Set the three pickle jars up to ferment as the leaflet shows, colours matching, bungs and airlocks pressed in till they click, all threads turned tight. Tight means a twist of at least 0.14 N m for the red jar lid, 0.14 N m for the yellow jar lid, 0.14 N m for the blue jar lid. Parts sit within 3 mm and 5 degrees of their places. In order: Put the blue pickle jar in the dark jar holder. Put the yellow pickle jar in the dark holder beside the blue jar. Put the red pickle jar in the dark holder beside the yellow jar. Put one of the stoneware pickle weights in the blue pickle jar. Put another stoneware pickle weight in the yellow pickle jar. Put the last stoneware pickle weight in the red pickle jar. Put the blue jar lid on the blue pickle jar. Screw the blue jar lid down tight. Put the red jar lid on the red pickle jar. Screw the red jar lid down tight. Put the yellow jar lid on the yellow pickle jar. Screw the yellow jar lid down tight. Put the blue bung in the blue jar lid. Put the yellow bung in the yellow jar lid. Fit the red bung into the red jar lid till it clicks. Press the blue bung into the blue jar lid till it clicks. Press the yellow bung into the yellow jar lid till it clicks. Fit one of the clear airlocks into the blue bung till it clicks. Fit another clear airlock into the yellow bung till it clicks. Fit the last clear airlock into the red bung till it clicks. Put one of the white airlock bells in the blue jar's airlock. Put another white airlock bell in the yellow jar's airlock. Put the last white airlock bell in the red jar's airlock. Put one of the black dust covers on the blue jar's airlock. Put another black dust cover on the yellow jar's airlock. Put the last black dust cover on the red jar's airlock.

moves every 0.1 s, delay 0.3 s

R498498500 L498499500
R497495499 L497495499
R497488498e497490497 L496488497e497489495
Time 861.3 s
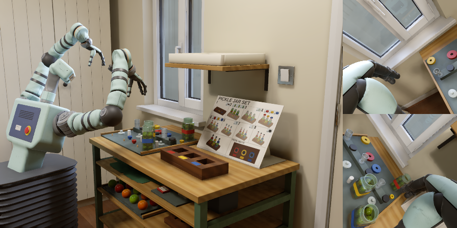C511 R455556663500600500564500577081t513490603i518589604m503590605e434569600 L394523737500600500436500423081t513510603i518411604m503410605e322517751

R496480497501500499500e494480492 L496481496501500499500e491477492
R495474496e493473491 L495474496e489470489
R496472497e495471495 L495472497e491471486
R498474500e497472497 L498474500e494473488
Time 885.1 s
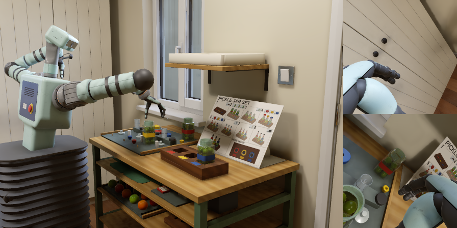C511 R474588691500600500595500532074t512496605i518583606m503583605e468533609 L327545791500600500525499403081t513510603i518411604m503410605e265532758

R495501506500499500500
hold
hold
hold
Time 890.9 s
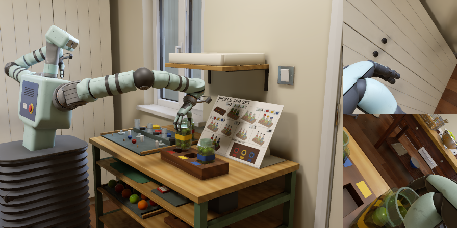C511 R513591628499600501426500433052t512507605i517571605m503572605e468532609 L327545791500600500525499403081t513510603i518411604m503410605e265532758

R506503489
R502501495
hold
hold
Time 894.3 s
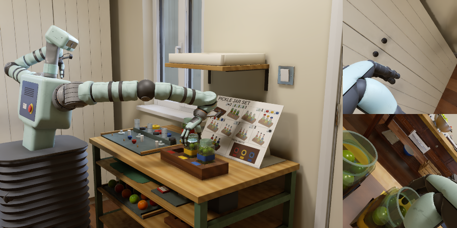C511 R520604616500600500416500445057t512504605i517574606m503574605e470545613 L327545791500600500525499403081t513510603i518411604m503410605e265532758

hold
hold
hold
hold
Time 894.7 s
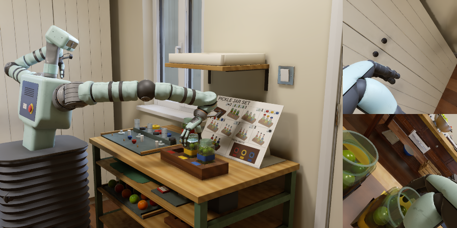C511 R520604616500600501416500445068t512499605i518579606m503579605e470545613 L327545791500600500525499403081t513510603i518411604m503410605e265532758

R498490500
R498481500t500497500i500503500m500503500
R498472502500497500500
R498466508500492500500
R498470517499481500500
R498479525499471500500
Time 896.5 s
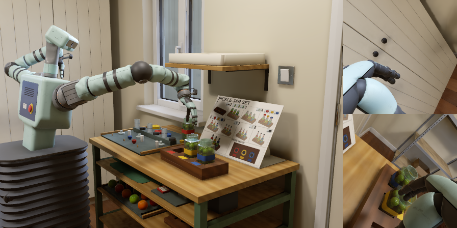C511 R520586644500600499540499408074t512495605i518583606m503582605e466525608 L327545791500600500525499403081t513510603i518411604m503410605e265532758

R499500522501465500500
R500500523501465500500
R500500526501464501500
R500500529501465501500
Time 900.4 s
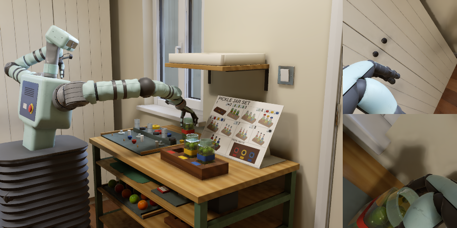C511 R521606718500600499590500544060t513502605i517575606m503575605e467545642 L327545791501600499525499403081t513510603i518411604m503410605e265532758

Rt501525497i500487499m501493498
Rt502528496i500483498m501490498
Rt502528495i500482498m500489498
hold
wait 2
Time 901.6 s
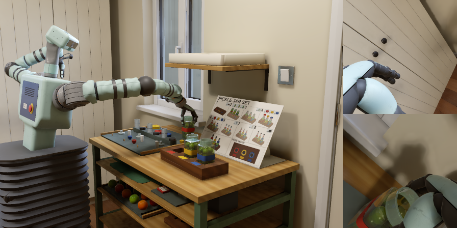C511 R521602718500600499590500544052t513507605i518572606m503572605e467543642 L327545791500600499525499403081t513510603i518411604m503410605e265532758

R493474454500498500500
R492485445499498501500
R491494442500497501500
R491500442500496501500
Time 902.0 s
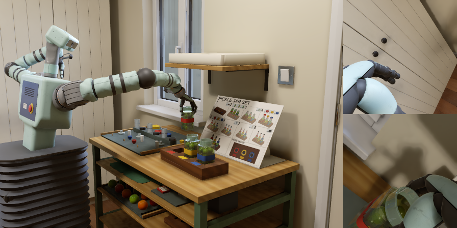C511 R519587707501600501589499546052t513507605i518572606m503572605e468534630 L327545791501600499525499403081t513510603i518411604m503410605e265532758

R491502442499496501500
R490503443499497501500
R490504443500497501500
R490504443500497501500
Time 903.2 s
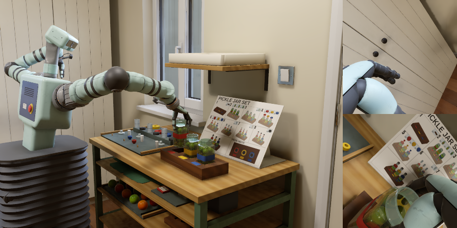C511 R508592638500600500583500555052t513507605i518572606m503572605e446529569 L327545791500600500525499403081t513510603i518411604m503410605e265532758

hold
hold
hold
hold
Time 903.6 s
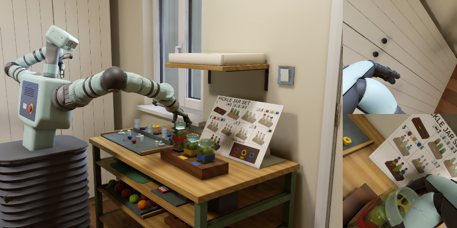C511 R508593636500600500583500555052t513507605i518572606m503572605e444529567 L327545791500600500525499403081t513510603i518411604m503410605e265532758

R498497500
R498497501
R498496501
hold
Rt500527495i499482497m501489498
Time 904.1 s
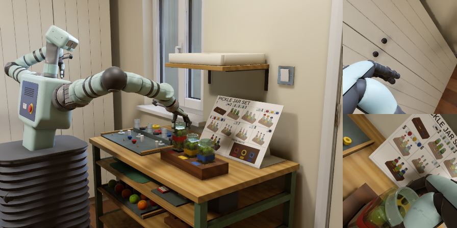C511 R508593636500600500583500555052t513507605i518572606m503572605e444529567 L327545791500600500525499403081t513510603i518411604m503410605e265532758

hold
R499498499
R500499499
R501500500
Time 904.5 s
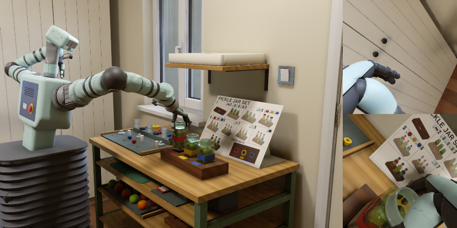C511 R508593636500600500583500555052t513507605i518571605m504572605e444529567 L327545791500600500525499403081t513510603i518411604m503410605e265532758

R500502500
R499503500
R498502500
R498504500
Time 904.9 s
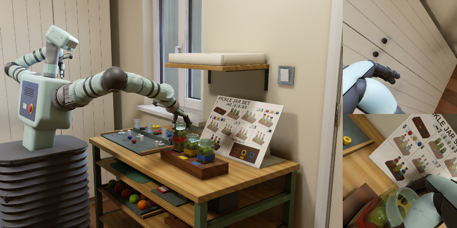C511 R508594636500600500583500555052t512507605i518571605m504572605e445529567 L327545791500600500525499403081t513510603i518411604m503410605e265532758

R498506500t503528495
R499508500
R499509500
R498507500
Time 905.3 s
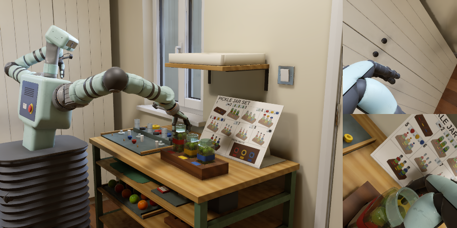C511 R508597636500600500583500555052t512507605i518571605m504572605e445529568 L327545791500600500525499403081t513510603i518411604m503410605e265532758

R498505499
R499502500
R499500500
R499500500t501514499i500491499m500494499
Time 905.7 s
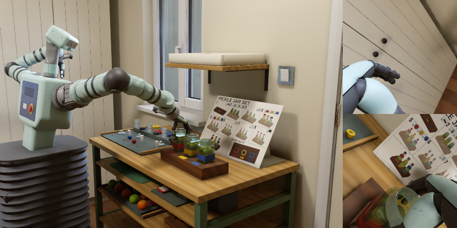C511 R508602636500600500583500555052t513507605i518571605m504572605e447530569 L327545791500600500525499403081t513510603i518411604m503410605e265532758

Rt500501500i500500501m500500501
R499500499t500499500i500501500m500501500
R499500499t500499500i500501500m500502500
Rt500499500i500502500m500502500
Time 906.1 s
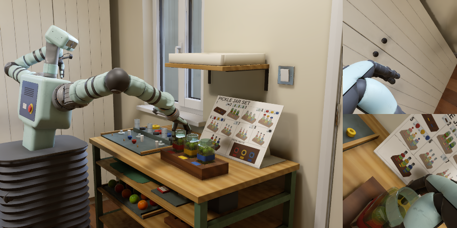C511 R508603636500600500583500555053t513506605i518571605m504572605e447530569 L327545791500600500525499403081t513510603i518411604m503410605e265532758

Rt500498500i500502500m500503500
Rt500493500i500507500m500506500
Rt500494500i500505500
Rt500497500
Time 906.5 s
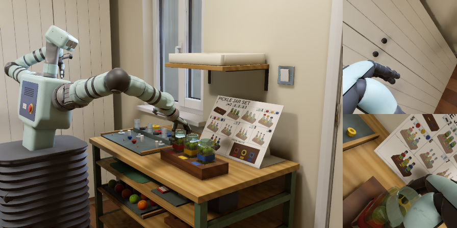C511 R508604636500600500583500555058t513504605i518574605m504574606e447530569 L327545791500600500525499403081t513510603i518411604m503410605e265532758

hold
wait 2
R499492500
R499485500
R499478499
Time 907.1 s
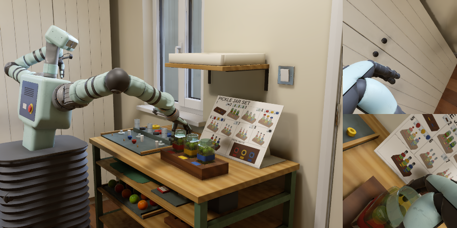C511 R508604636500600500583500555068t513499605i518579605m504580605e447530569 L327545791500600500525499403081t513510603i518411604m503410605e265532758

R499474499
R499477500
R499483500
R499490500
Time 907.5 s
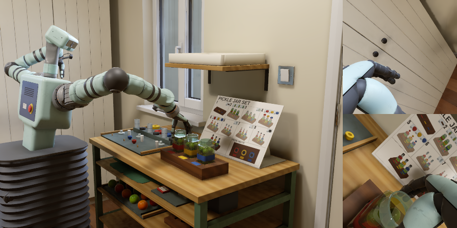C511 R508598636500600500583500555068t513499605i518579605m504580605e446529568 L327545791500600500525499403081t513510603i518411604m503410605e265532758

hold
hold
hold
hold
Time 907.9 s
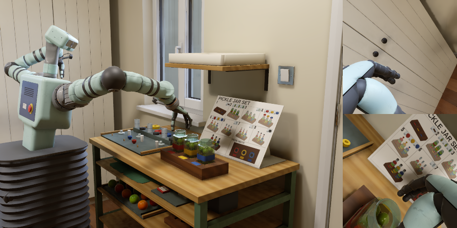C511 R508591636500600500583500555068t513499605i518579605m504580605e444529567 L327545791500600500525499403081t513510603i518411604m503410605e265532758

R500499499
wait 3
Ri500501500m500499500
Rt500498500i499503500m500488498
Rt500495499i497506499m500467484
Rt500492499i496508499m501462469
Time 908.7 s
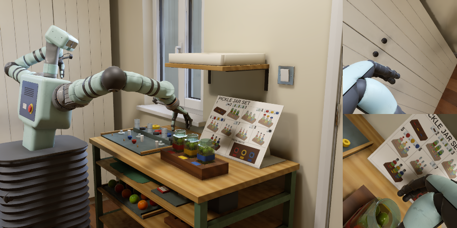C511 R508591636500600500583500555068t513499605i518579605m504580605e444529567 L327545791500600500525499403081t513510603i518411604m503410605e265532758

Rt500493499i496506499m502473464
Rm501488476
hold
Rm500498494
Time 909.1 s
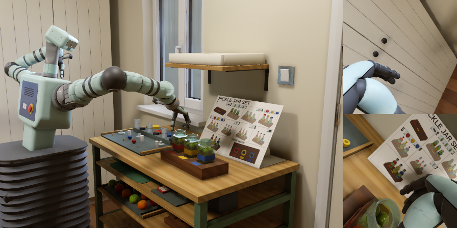C511 R508591636500600500583500555060t513492604i515587604m504543583e444529567 L327545791500600500525499403081t513510603i518411604m503410605e265532758

Rm500500496
R497500503t500505501i500495501
R495502509t500510501i500489501
R491505518500503500500t500512501i500488501
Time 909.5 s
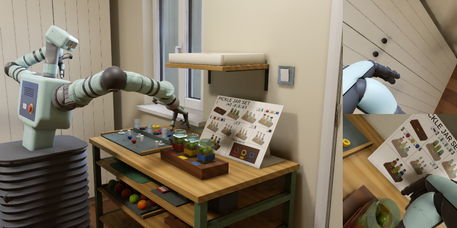C511 R508591636500600500583500555059t513490603i513587604m505536564e444529567 L327545791500600500525499403081t513510603i518411604m503410605e265532758

R487509528501508500500t500512500i500492499
R482513538500514500500t500511500i500492499
R478516547500522499500t500511500i500491500e532506539
R477517552500529499500t500512500i500488500e537506554
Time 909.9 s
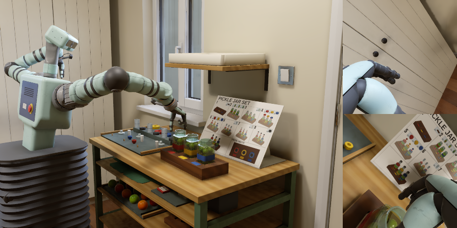C511 R505593642500600500585500552043t513501605i513575606m505537563e446529569 L327545791500600500525500403081t513510603i518411604m503410605e265532758

R476517553500533499500t500510500i500490500
R476517553500533499500t500508500i500494500
R476517553500531499500t500500499i500495499
R477517548500525500500t500509498i501487497m500500498
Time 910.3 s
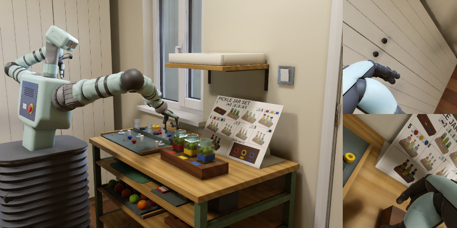C511 R496602663499600500598501518024t513514605i513564606m505537563e460532585 L327545791500600500525500403081t513510603i518411604m503410605e265532758

R480514540500517500500t500501500i500498500m500500499
R484511530500509500500t501509498i501493498m500500499
R490509519500503500500t500498501i499506501m500500501e497503529
R495506509500501500500e497498518
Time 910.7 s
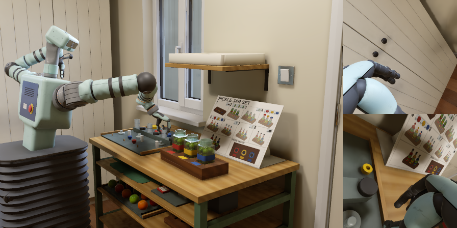C511 R487610686500600500597500475011t513521604i513553604m505537562e470537619 L327545791500600500525499403081t513510603i518411604m503410605e265532758

hold
hold
hold
hold
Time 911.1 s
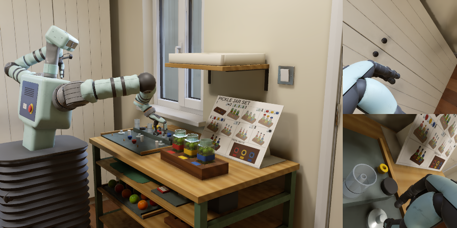C511 R483614694500600500595500469012t513522604i513556605m505537562e469539633 L327545791501600500525499403081t513510603i518411604m503410605e265532758

hold
hold
R501499498
hold
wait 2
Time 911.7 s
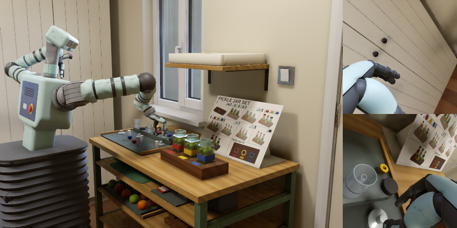C511 R483614694500600500595500470015t513520605i513558605m505537562e469539633 L327545791501600499525499403081t513510603i518411604m503410605e265532758

R499503498
R500509497
R500513497
R500515497
R500513497
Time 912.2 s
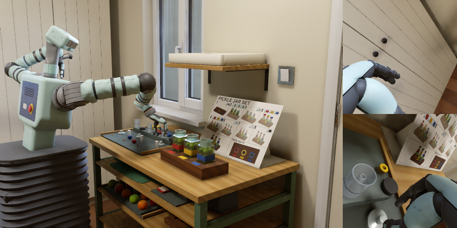C511 R483614693500600500595500470015t513520605i513558605m505537562e469539633 L327545791501600499525499403081t513510603i518411604m503410605e265532758

R500509498t500504500i500498500e499503505
R499504499t500506500i500496500e499501504
Rt500506500i500496500
Rt500505500i500496500
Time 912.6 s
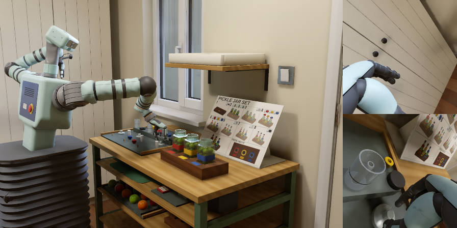C511 R483621693500600500595500470015t513520605i513558605m505537562e469543634 L327545791500600499525499403081t513510603i518411604m503410605e265532758

Rt500505500i500496500
Rt500505500i500496500
Ri500495500
Rt500502499i500499499
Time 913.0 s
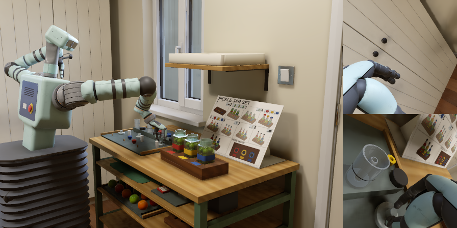C511 R483622693500600500595500470007t513526605i513555605m505537562e469543634 L327545791501600500525499403081t513510603i518411604m503410605e265532758

Rt500505498i501495498m500500499
Rt500507498i501493498m500500497
hold
Rt501507498m500500497
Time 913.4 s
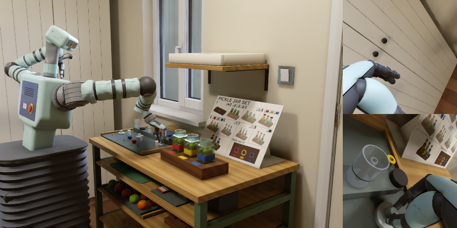C511 R483622693500600500595500470003t513529605i513552606m505537562e469543634 L327545791501600499525499403081t513510603i518411604m503410605e265532758

Rm500500497
hold
hold
R500491499i501494498m500500497
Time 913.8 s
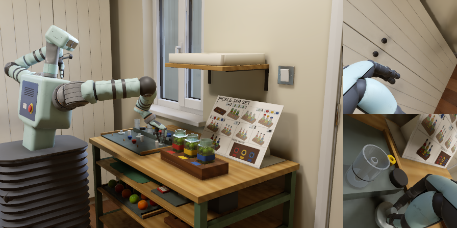C511 R483622693500600500595500470002t513530605i513551605m505537559e469543634 L327545791500600499525499403081t513510603i518411604m503410605e265532758

R500481498
R500470497
R501461495500502500500
R504451491500504500500
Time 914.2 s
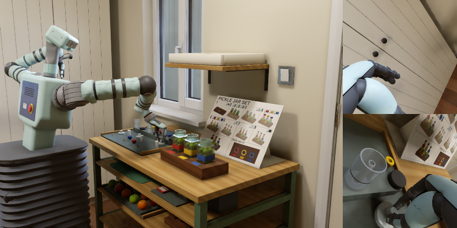C511 R483620693500600500595500470002t513530604i513551605m505537556e469542634 L327545791500600499525499403081t513510603i518411604m503410605e265532758

R508445485500506500500
R512446475500508500500
R517452465500509500500
R522465456499510500500
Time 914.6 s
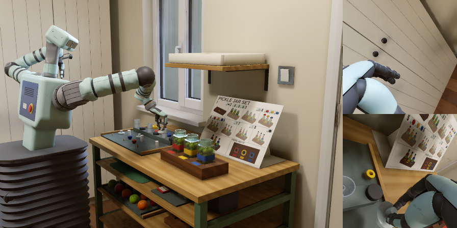C511 R485601690500600500594500466002t513530604i513551605m505537555e468532629 L327545791500600499525499403081t513510603i518411604m503410605e265532758

R526478448499512500500
R529489445500513500500
R529496443499514500500
R529499442499514500500
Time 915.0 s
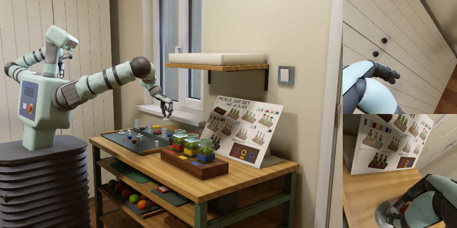C511 R493584673500600501588500453002t513530604i513551605m505537555e465521615 L327545791501600499525499403081t513510603i518411604m503410605e265532758

R529500443500513500500
R529500443499513500500
R529499443499513499500
R529499443499511499500
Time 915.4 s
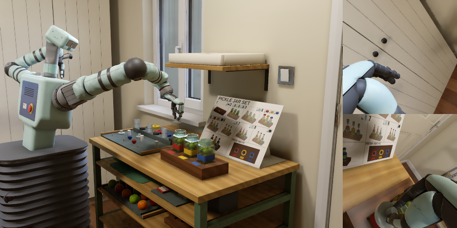C511 R506582649500600501577501436002t513530604i513551605m505537555e461521597 L327545791501600499525499403081t513510603i518411604m503410605e265532758

R528500443499510500500
R528501445500509500500
R527502447500507499500
R523502453499504499500
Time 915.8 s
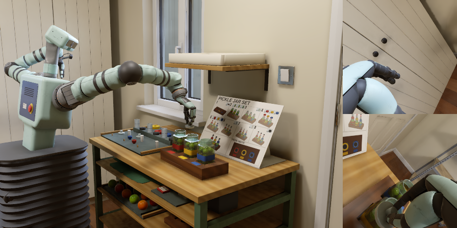C511 R519582623500600500564501423002t513530604i513551605m505537555e457524585 L327545791501600500525499403081t513510603i518411604m503410605e265532758

R518503461499502499500
R512506474
R507507485
R503504493
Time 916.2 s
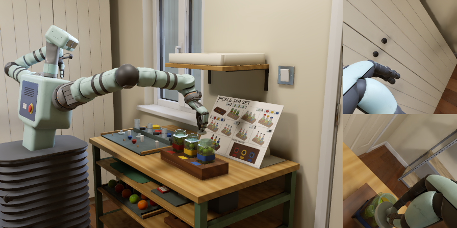C511 R530584601499600501557501418002t513530604i513551605m505537555e455527580 L327545791500600500525499403081t513510603i518411604m503410605e265532758

hold
R499498500500501499500
hold
hold
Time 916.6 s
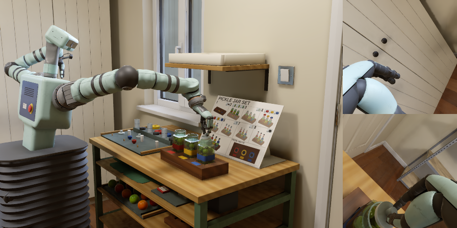C511 R533587595500600500556500417002t513530604i513551605m505537555e455528579 L327545791500600500525499403081t513510603i518411604m503410605e265532758

hold
hold
R498498501
hold
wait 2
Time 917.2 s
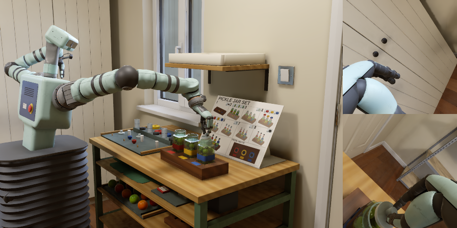C511 R533587596500600500555500417002t513530604i513551605m505537555e455528579 L327545791500600500525499403081t513510603i518411604m503410605e265532758

R499499500
R499500500
R499502499
R499503499
R499504500
R499506500
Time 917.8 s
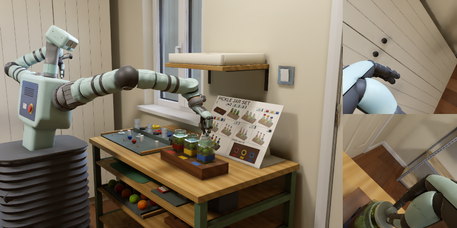C511 R533587596500600500555500417002t513530604i513551605m505537555e455528579 L327545791500600500525499403081t513510603i518411604m503410605e265532758

R499508500
R498510500
R498509500
R499506499
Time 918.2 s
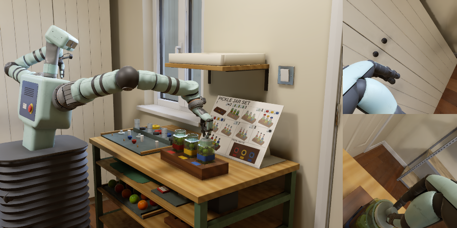C511 R533590596500600500555500417002t513530604i513551605m505537555e455529580 L327545791500600500525499403081t513510603i518411604m503410605e265532758

R499503499
R499502500t500504499i500495499m500500499
Rt500501500i500498500m500500499
Rt500499500i500501500m500500501
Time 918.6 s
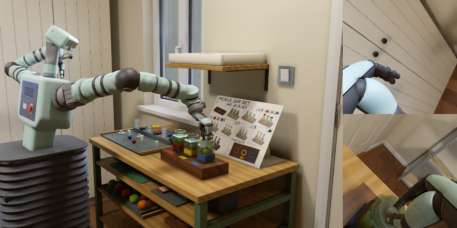C511 R533595596500600500555500417002t513530604i513551605m505537555e456530580 L327545791500600500525499403081t513510603i518411604m503410605e265532758

R499498499t500499500m500500501
Rt500498500i500502500
Ri500502500
hold
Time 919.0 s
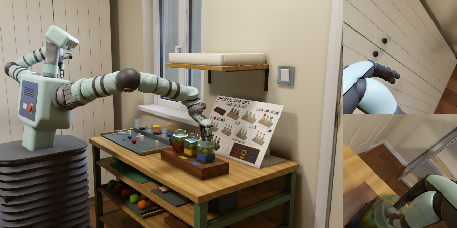C511 R533596596500600500555500417003t513529605i513552606m505537554e456530580 L327545791500600500525499403081t513510603i518411604m503410605e265532758

Ri500502500
Rt500498500
Ri499503500
hold
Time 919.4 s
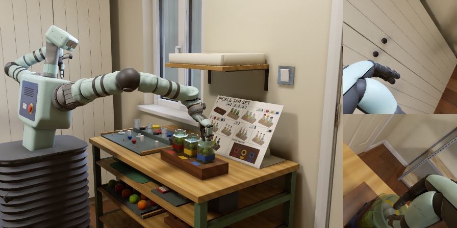C511 R533595596500600500555500417005t513528604i513553605m505537555e456530580 L327545791500600500525499403081t513510603i518411604m503410605e265532758

hold
Rt500497500i500503500
R499498500
R499494499
R499488499t500492500i500507500
R499483500t500492500m500500502
R498479501t500495500i500502500m500500505
R496474505500499500500m500499506
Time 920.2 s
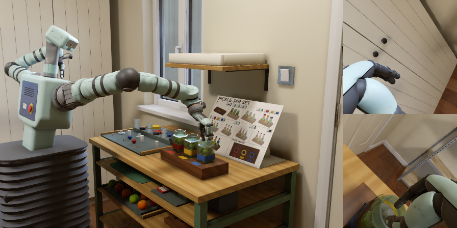C511 R533594596500600500556500417008t513526604i513556605m505537555e456530580 L327545791500600500525499403081t513510603i518411604m503410605e265532758

R493471511
R485474522500498500500i500499500m500500502
R478481534500496500500m500500501
R473492544500495500500
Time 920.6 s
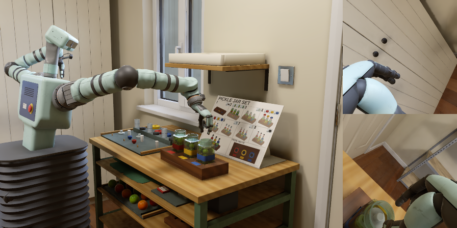C511 R532584598500600500556500417016t513520604i513560605m505536560e455528579 L327545791500600500525500403081t513510603i518411604m503410605e265532758

R469502551500493501500m500500501
R468508553500490501500e507494515
R468512552500489501500
R468513552500488501500
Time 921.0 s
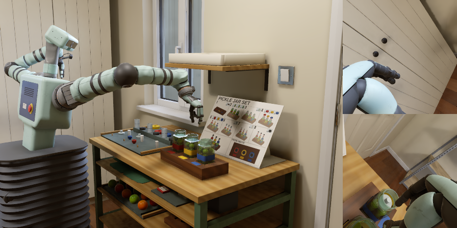C511 R522578614501600500562499421016t513519604i513559605m505536562e454526579 L327545791500600500525500403081t513510603i518411604m503410605e265531758

R468514552500487501500
R467514552501486501500
R467514552501485501500
R467514552501484501500
